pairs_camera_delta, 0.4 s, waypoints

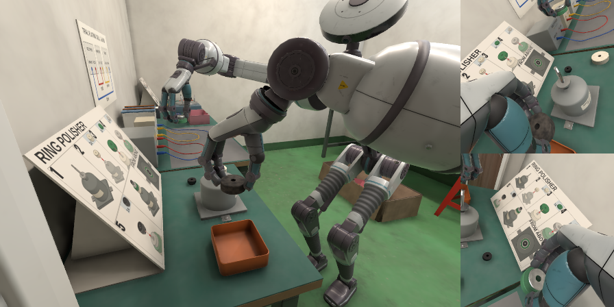R -189 -138 800, 0 93 37, -53 32 -78, 43, tips 21 24 153, 34 88 155, 9 88 154. L 6 53 468, -1 93 38, 89 18 -42, 48, tips 22 -23 153, 30 -91 155, 6 -91 155. Camera 373, 1 -93 -37

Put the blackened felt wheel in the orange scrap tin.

R: position x=+0 y=+0 z=+0 rotation rx=+0.1 ry=+0.0 rz=+0.0 grip=-15 thumb thumb_x=+2 thumb_y=+16 thumb_z=-3 index index_x=-1 index_y=-9 index_z=-2 middle middle_x=+0 middle_y=-6 middle_z=-2 | L: position x=+18 y=+78 z=-32 rotation rx=-0.3 ry=+9.1 rz=+3.7 grip=-15 thumb thumb_x=+1 thumb_y=-14 thumb_z=-2 index index_x=-1 index_y=+9 index_z=-1 middle middle_x=+0 middle_y=+5 middle_z=-1
